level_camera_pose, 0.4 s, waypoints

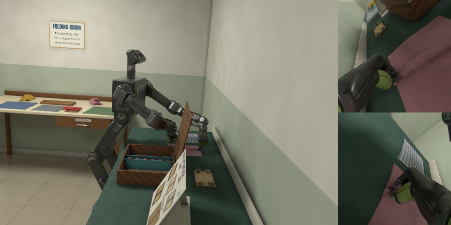R 60 762 2113, 11 99 -2, 8 1 100, 0, tips 15 32 124, 19 45 123, 6 45 63, -10 42 56, -22 41 51. L 281 763 2094, -1 100 -1, 7 1 100, 0, tips 13 -38 123, 17 -51 124, 7 -45 63, -10 -43 56, -22 -41 51. Base. Camera 777, 1 23 97, 100 -6 0
R515691778511599498508501600000t500500500i500500500m500500500r500500500l500500500 L570691773499600499507501600000t500500500i500500500m500500500r500500500l500500500 B500500500

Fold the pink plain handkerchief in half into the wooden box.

R515689779511599499507500600000t502516495i502487494r499501500 L570690774t504486495i502511496m500501501l501501501
